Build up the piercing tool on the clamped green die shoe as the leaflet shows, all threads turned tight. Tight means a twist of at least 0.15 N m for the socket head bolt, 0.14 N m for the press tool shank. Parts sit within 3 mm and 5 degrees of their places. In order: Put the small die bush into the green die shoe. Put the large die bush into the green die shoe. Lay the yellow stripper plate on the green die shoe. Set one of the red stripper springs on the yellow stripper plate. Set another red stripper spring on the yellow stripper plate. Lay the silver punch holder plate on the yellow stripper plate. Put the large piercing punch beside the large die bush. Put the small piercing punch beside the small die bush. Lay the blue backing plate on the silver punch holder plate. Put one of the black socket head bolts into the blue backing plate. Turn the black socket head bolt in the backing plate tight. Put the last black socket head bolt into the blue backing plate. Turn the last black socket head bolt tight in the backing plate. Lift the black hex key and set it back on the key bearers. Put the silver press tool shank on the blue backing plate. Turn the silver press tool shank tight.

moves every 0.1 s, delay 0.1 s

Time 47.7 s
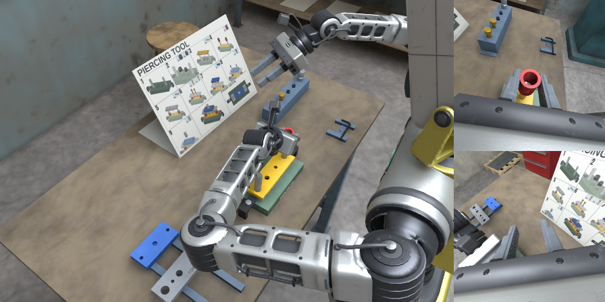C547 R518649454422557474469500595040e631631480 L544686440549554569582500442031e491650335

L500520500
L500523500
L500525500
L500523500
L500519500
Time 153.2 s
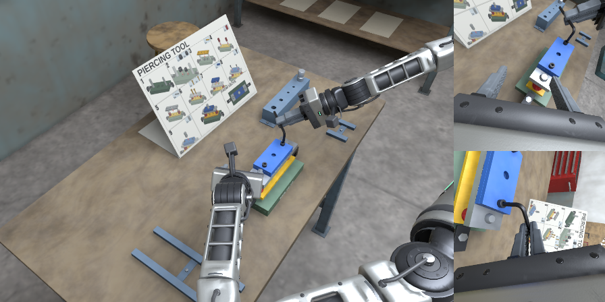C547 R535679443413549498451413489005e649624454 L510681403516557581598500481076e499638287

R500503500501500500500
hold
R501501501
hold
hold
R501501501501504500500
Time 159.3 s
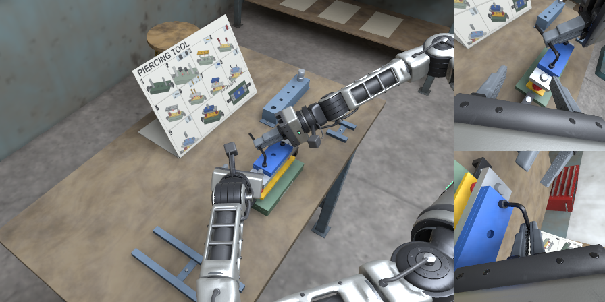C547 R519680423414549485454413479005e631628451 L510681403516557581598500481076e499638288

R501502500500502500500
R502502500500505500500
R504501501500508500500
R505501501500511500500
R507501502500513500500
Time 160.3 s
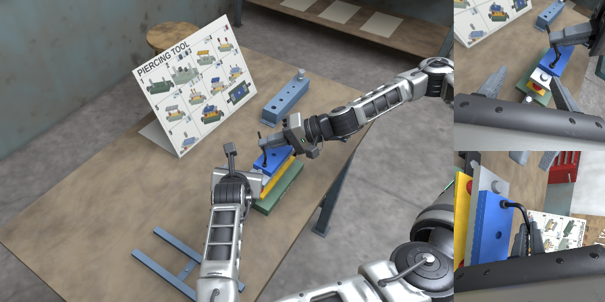C547 R522680424413548512451413494005e634645450 L510681403516557581598500481076e499638287

R508501500499509499500
R505501500500503499500
R499501499500494499500e502491503
R495500499499488499500
R497493499498490499500
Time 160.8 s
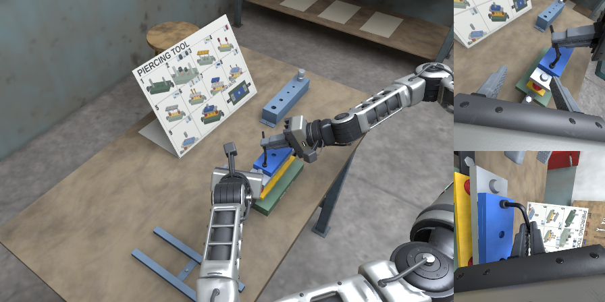C547 R523680424415548520451413498005e632646450 L510681403516557581598500481076e499638288

R503487502495498500500
R517489510485508500500
R531496520473516499500
R540505526463523499500e544510506
R543511527457528500500e547512503
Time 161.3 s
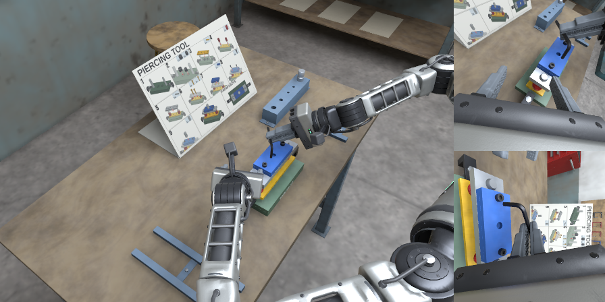C547 R529677429415552512451415520005e641643453 L510681403516557581598500481076e499638287

R541515526456530500500
R538516524456531499500
R536517523457533499500
R535517522458535499500
R535517522459536499500e529505493
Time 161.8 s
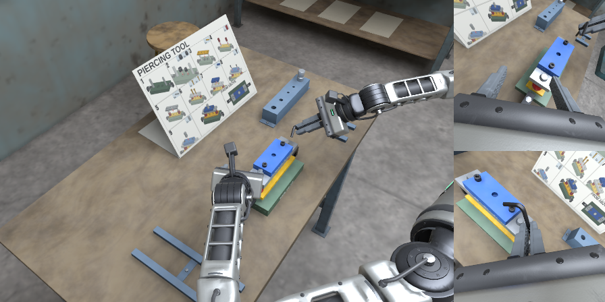C547 R548683441422562511478458588005e663650452 L510681403516557581598500481076e499638287

R534517522460536499500e527502493
R533517521461537499500e525500493
R534518521462539498500
R535518522463540498500
R535519522464541498500
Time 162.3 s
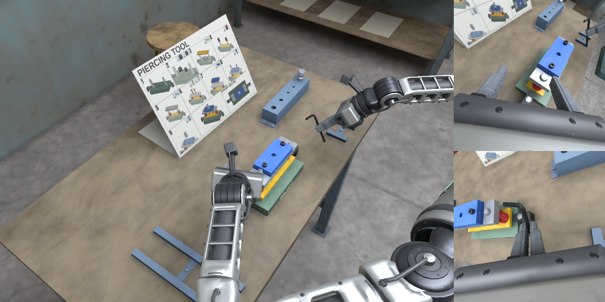C547 R568693454432573511549534580005e678651448 L510681403516557581598500481076e499638288

R536521522465542498500
R538522523467542499500
R540524525469542499500
R539525525472540498500
R533523521478533498500
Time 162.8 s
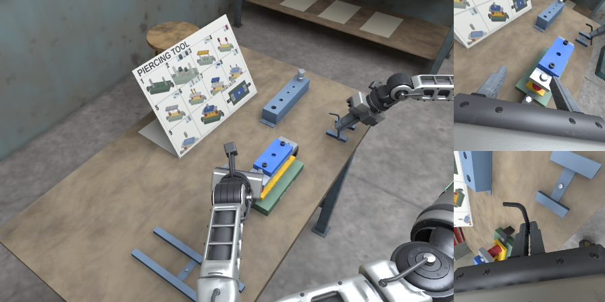C547 R588704466443581510581558494005e689651444 L510681403516557581598500481076e499638288

R524520514485523499500
R513512508492512499500
hold
hold
hold
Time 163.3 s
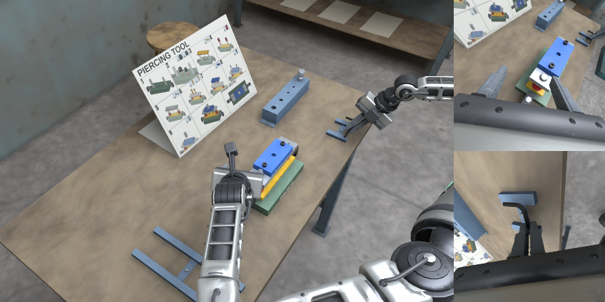C547 R599713473448585509572549452005e693650442 L510681403516557581598500481076e499638288

hold
hold
R497506501500500501500e497500502
R494511503
R494510504500500501500
R497507502500500500510
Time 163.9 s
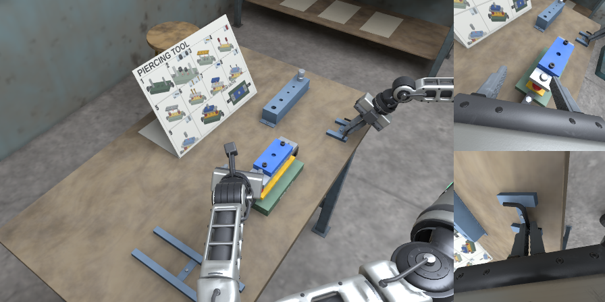C547 R598714473448585509572550452005e692651443 L510681403516557581598500481076e499638288

R499503501500500500505
R500499500
R504490500501498499500
R508481502503495497509
R513473512507485492500
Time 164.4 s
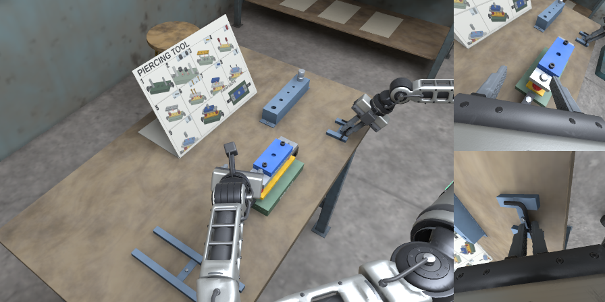C547 R597715474448585509573550453010e691651443 L510681403516557581598500481076e499638288

R516468524511475486520
R518467531512467482500
R520469533512462480532
R521470534510459480500
R522470535508458480522
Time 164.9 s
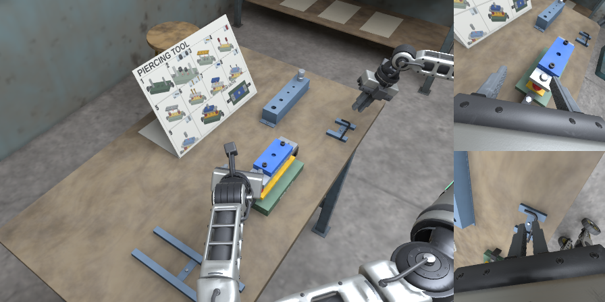C547 R606699486467594505594533502025e686646447 L510681403516557581598500481076e499638288

R522471535505458481500
R521473535503462483500
R518481531501471487500
R514489525500480491500
R508496514500490495500
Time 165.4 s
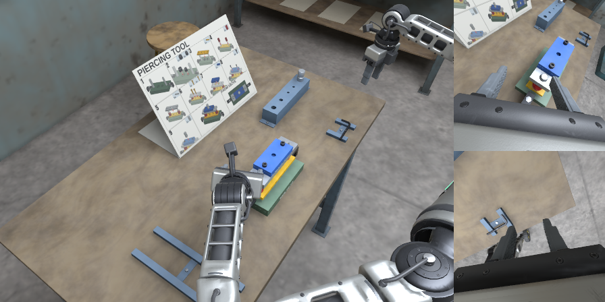C547 R617685504495600500576504565047e669640453 L510681403516557581598500481076e499638288

R503499505
R500501501501499499500
hold
hold
R500500500
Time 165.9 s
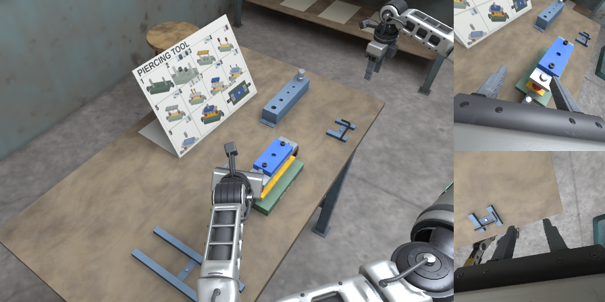C547 R619684508500600500569500572047e665638454 L510681403516557581598500481076e499638288

hold
B504500502
B516500509
B531501519
B545501527
L498502501 B554501531
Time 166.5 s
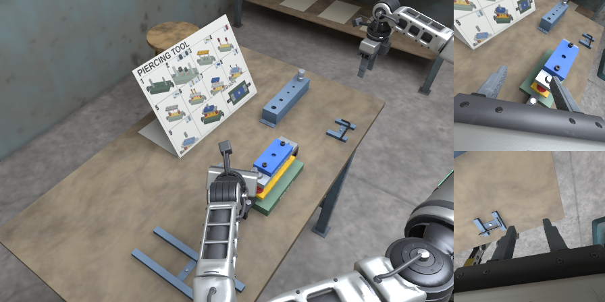C547 R611683512500600500567500574047e658638460 L504681404513557581599500484076e496638289

B557501533
R499500500 B553502531
B543501526
R501499499 B529501517
R504499499 B513500508
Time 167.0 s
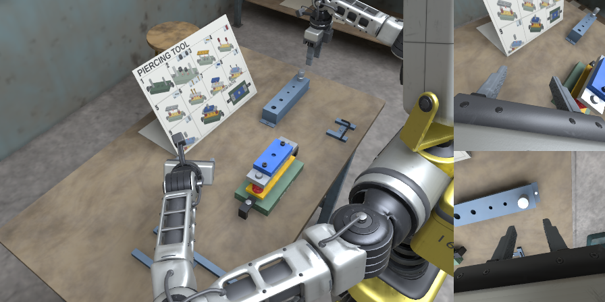C547 R570684530500600500558500581047e625638483 L477682411504557582600500495076e483638295

hold
hold
R500499500
hold
hold
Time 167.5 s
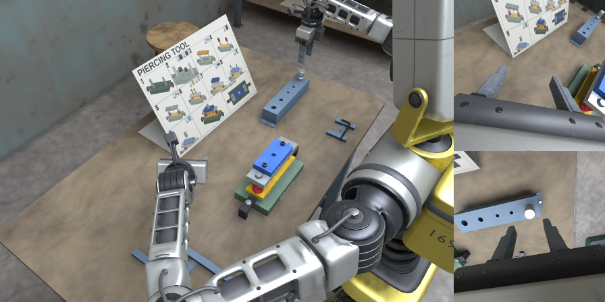C547 R567684532500600500557500582047e621638486 L475681412503557582600500496076e482638296

hold
R500503500500487500500
R500506501500472500500
R500508501500459500500
R500508501500451500500
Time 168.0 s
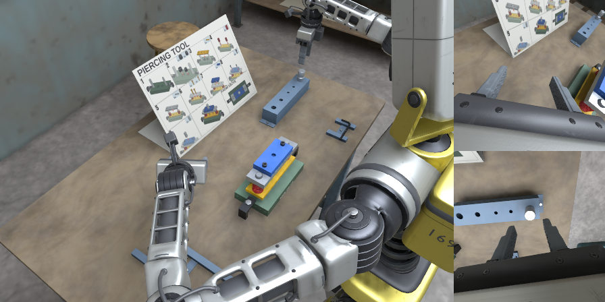C547 R567685532500600500540500592047e621639486 L475681412503557582600500496076e482638296

R500509501500447500500
R500509501500447500500
R500508501500450500500
R500507500500455500500
R500506500500467500500
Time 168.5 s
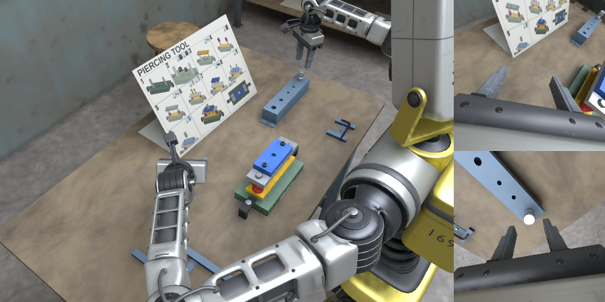C547 R566689533500600500451500587047e621639486 L475681412503557582600500496076e482638296

R500504500500480500500
R500502500500491500500
hold
hold
R500509500
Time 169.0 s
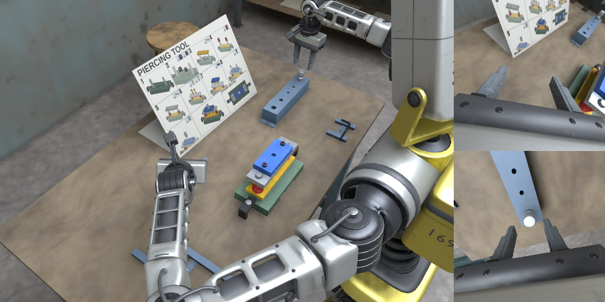C547 R566691533500600500424500565047e621640486 L475681412503557582600500496076e482638296

R500519500500500500496
R500524500
R500522501500500500495
R500516500
R500508500
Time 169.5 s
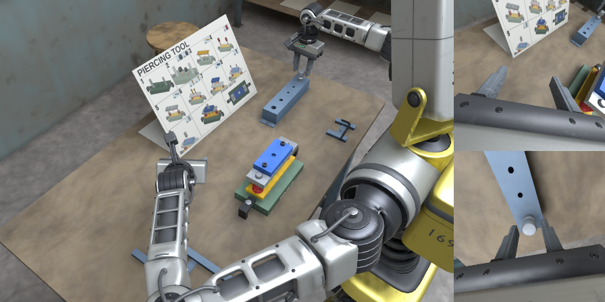C547 R566699533500600500424500565039e620643485 L475681412503557582600500496076e482638296

R500503500
hold
hold
R500500500500500500461
hold
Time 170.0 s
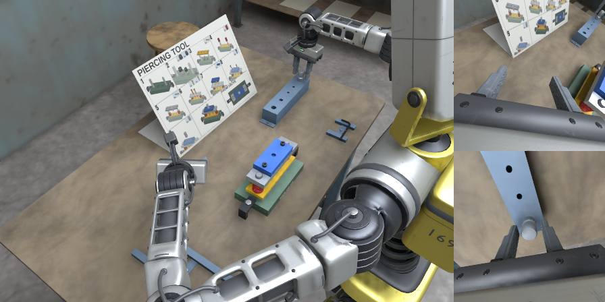C547 R566702533500600500424500565039e620644485 L475681412503557582600500496076e482638296

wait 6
R501500500
hold
hold
hold
R500491500
R499482497500498500500
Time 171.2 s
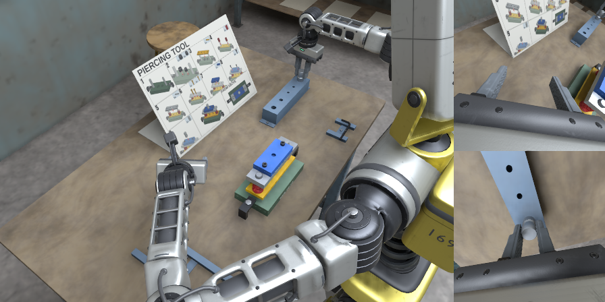C547 R567702533500600500424500565024e620644485 L475681412503557582600500496076e482638296

R494477482500490501500
R489478466500480500500
R485480455500472500500
R484483452500468500500
R484485450499465500500
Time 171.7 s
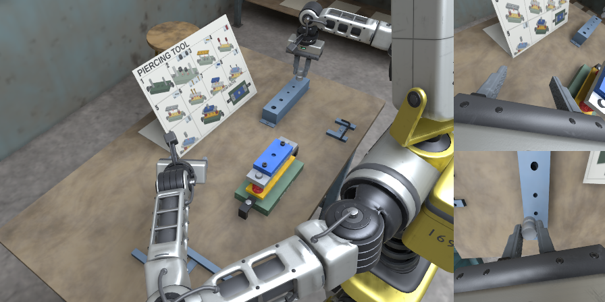C547 R562691518500600501408500538024e626641485 L475681412503557582600500496076e482638296

R483486449499462500500
R483486449499459500500
R483487449500457500500
R483487449500455500500
R483488449499455499500
